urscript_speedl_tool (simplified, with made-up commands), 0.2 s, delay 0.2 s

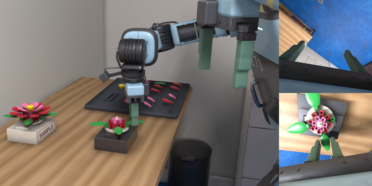R -10 393 960, 3 100 1, -14 -1 99, 29. L 139 139 561, -1 100 0, 27 0 -96, 110. Base. Camera 470, 1 31 95, 100 -2 0

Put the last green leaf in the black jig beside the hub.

right: speedl(in_tool([-0.005, 0.005, -0.083, 0.00, 0.00, 0.02]), a=5)
right: rq_move(189)
left: speedl(in_tool([0.000, 0.000, 0.000, 0.00, 0.00, 0.00]), a=5)
left: rq_move(0)
set_base([0.000, 0.000, 0.00])
